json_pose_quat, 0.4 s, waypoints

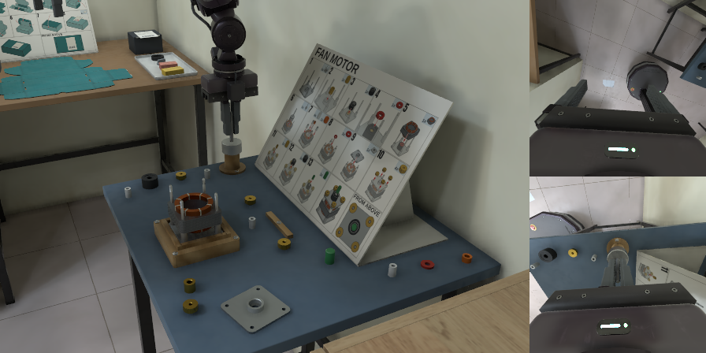R 578 -48 98, 0 0 -100, 96 -26 0, 8. L 402 425 309, 0 0 -100, 0 -100 0, 110. Base. Camera -92 -925 546, 59 67 -46, 75 -66 0
{"right": {"position": [0.578, -0.048, 0.098], "rotation": [0.001, 0.795, 0.607, 0.001], "gripper": 0.008}, "left": {"position": [0.402, 0.425, 0.309], "rotation": [0.001, 1.000, 0.000, -0.001], "gripper": 0.110}, "base": [0.000, 0.000, 0.000]}

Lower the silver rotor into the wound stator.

{"right": {"position": [0.573, -0.052, 0.153], "rotation": [0.002, 0.795, 0.607, 0.001], "gripper": 0.000}, "left": {"rotation": [0.001, 1.000, 0.000, 0.000]}}
